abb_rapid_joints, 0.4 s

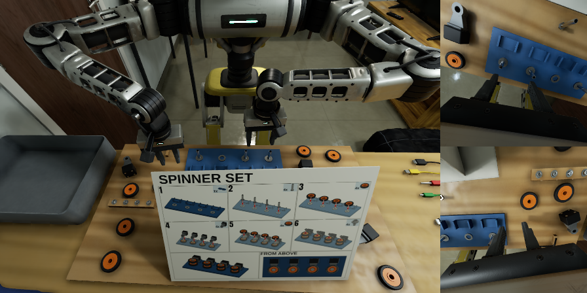R joints 92 56 -107 121 83 -76 54, 368 -212 105, 0 -1 -100, 19 -98 1, 34. L joints 83 28 -101 128 -103 83 -74, 286 63 97, 0 0 -100, 9 -100 0, 64. Torso joints 410. Base. Camera 701 -24 593, -62 -6 -78, -5 100 -4
T_ROB_R: MoveAbsJ [92.3,55.6,-107.3,120.5,83.1,-76.4,54.5], vmax, fine, tool0;
T_ROB_R: g_MoveTo 34.1;
T_ROB_L: MoveAbsJ [83.3,28.4,-101.0,127.6,-103.5,82.5,-74.4], vmax, fine, tool0;
T_ROB_L: g_MoveTo 63.5;
Set_torso [409.7];
Set_base [0.0,0.0,0.0];

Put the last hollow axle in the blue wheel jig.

T_ROB_R: MoveAbsJ [89.0,31.1,-104.1,106.0,84.9,-76.2,62.0], vmax, fine, tool0;
T_ROB_L: MoveAbsJ [83.2,51.5,-106.7,138.4,-109.5,79.0,-88.9], vmax, fine, tool0;
Set_torso [408.5];
